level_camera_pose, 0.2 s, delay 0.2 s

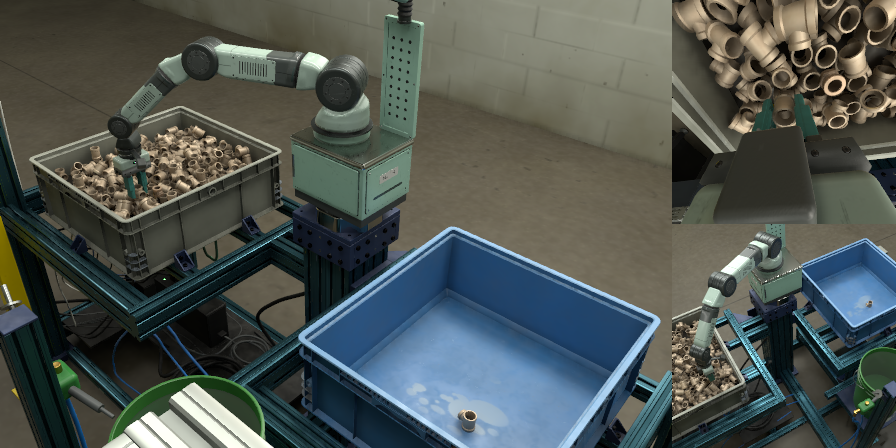R -592 980 1679, 0 100 0, 69 0 72, 30. Camera 1885, 0 55 84, 100 -1 0
R352745670500600500569500572030

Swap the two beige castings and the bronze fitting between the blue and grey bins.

R352745670500600500569500572043
